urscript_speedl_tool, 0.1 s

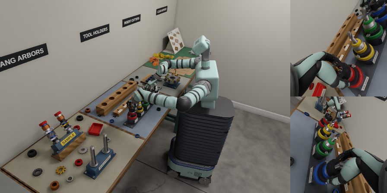R 96 871 1436, 1 100 0, -93 1 -36, 54, tips 12 6 105, 20 73 105, 5 72 105. L -43 872 1168, 1 100 -1, 66 -1 -75, 54, tips 13 -6 105, 20 -73 106, 5 -73 105. Base. Camera 1002, 3 55 84, 100 -6 0

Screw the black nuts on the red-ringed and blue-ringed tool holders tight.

speedl(in_tool([0.000, 0.000, 0.000, 0.01, -0.02, -1.88]), a=5) # right
rq_move(85) # right
set_thumb([0.000, 0.000, 0.000]) # right
set_index([0.000, 0.000, 0.000]) # right
set_middle([0.000, 0.000, 0.000]) # right
speedl(in_tool([0.000, 0.000, 0.000, 0.01, 0.00, -1.91]), a=5) # left
rq_move(84) # left
set_thumb([0.000, 0.000, 0.000]) # left
set_index([0.000, 0.000, 0.000]) # left
set_middle([0.010, 0.004, -0.002]) # left
set_base([0.000, 0.000, 0.00])
